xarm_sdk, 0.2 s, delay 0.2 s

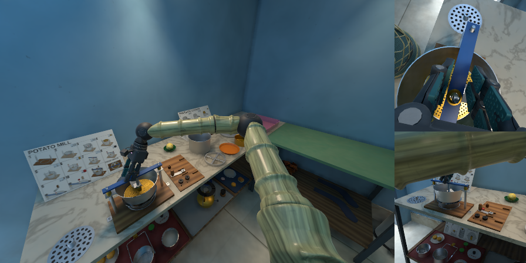R 708 -8 201, -10 50 -86, 98 19 -1, 32. Camera 129 -48 675, 77 -46 -45, -51 -86 0
arm.set_servo_cartesian([708.3, -7.7, 200.6, -179.5, -30.5, 100.7])
arm.set_gripper_position(241)

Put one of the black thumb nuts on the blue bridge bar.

arm.set_servo_cartesian([708.5, -8.6, 204.5, -179.4, -30.4, 100.7])
arm.set_gripper_position(368)
